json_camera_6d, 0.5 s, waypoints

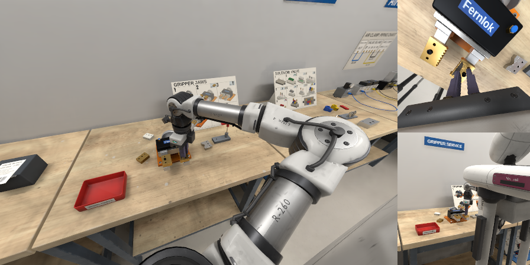R -61 85 563, 0 79 61, 38 -56 73, 14. Base. Camera 1384, 0 -79 -61
{"arm": {"position": [-0.061, 0.085, 0.563], "rotation": [-0.925, -0.233, 0.301, 0.381, -0.564, 0.733], "gripper": 0.014}, "base": [0.000, 0.000, 0.000]}

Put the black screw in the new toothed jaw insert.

{"arm": {"position": [-0.061, 0.085, 0.563], "rotation": [-0.961, -0.169, 0.219, 0.277, -0.588, 0.760], "gripper": 0.000}, "base": [0.000, 0.000, 0.000]}
